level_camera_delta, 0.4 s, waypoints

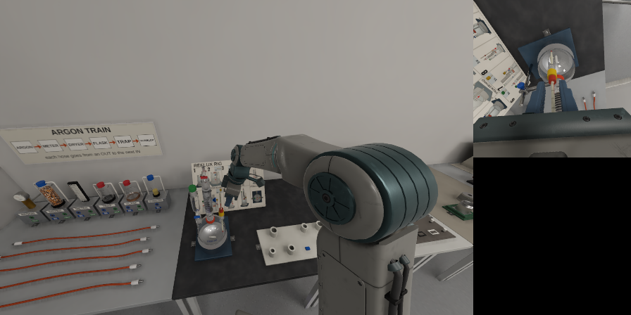R -33 484 447, -26 97 4, -13 0 -99, 22. Base. Camera 763, 0 53 85, 100 0 0

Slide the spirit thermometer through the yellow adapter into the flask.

R571468460500500499576
